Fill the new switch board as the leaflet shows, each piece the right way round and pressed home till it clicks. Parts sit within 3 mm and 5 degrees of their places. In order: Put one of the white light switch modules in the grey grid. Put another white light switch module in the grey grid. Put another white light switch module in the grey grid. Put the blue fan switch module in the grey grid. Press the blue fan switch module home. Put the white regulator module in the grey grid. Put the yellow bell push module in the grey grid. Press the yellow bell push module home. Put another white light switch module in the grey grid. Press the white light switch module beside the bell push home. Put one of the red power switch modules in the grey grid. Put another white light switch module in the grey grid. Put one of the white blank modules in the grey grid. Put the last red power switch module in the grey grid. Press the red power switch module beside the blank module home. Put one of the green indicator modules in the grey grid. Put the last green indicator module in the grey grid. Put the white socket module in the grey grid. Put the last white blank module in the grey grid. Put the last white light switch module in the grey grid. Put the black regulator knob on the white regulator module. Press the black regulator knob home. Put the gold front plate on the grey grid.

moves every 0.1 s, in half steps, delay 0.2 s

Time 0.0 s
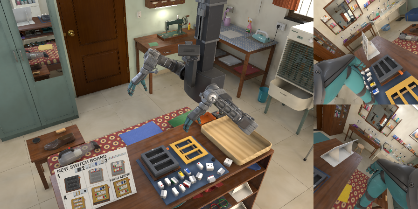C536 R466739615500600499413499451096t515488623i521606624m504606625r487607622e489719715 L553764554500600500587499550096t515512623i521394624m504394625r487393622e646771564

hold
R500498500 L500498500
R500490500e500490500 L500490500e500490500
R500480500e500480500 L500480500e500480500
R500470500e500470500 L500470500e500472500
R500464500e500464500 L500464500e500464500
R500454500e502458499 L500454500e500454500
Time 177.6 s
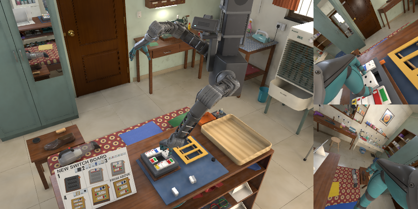C536 R470686635499600500400499498096t515488623i521606624m504606625r487607622e537665713 L516816548500600499560499420026t515483624i514428625m507455563r490457556e565687521

L537500465500490500500e536498478 B500500475
L537500465500490500500 B500500475
L537500465499490498500 B500500475
L537500465499490498500 B500500475
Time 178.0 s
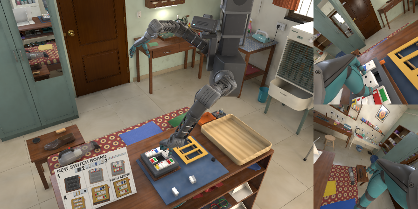C536 R469685645499600500400499504096t515488623i521606624m504606625r487607622e541665717 L516816548500600499560500420026t515483624i514428625m507455563r490457556e564687521

L535500466500490500500 B500500475
L535502466500490500500 B500500475
L535502466500490500500 B500500475
L535500466500492500500 B500500476
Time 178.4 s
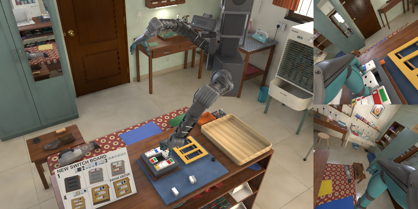C536 R470686657499600500401499512096t515488623i521606624m504606625r487607622e547665724 L516816548500600499560499420026t515483624i514428625m507455563r490457556e562686520

L536500468500492500500 B500500476
L534500469500490500500 B500500477
L530500470500490500500 B500500478
L530500470500492500500 B500500479
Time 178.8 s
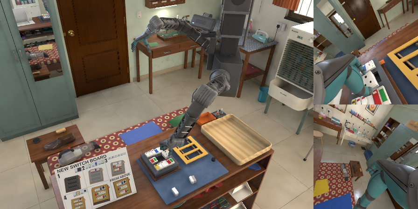C536 R471686668499600500402499519096t515488623i521606624m504606625r487607622e553665729 L516816548500600500560500420026t515483624i514428625m507455563r490457556e560685521

L528500471499492498500 B500500480
L527500474499492498500t500479495r500499500 B500500481
L526500475500494500500 B500500481
L524500475500494500500 B500500482
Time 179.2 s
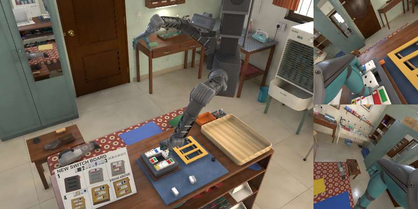C536 R472686675499600500403499524096t515488623i521606624m504606625r487607622e557665732 L516816548500600499560499420026t515483624i514428625m507455563r490457556e557684522

L522502476500494500500 B500500484
L521500479500494500500 B500500486
L520500482500494500500 B500500487
L516500483500496500500 B500500488
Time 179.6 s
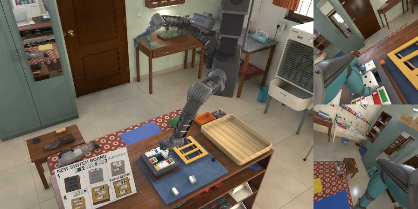C536 R473685683499600500405499530096t515488623i521606624m504606625r487607622e562665735 L516816548500600500560499420026t514482624i514428625m507455563r490456556e553683524

L516500486500496500500 B500500490
L512500488500496500500 B500500491
L509500491 B500500493
L507500492500498500500 B500500494
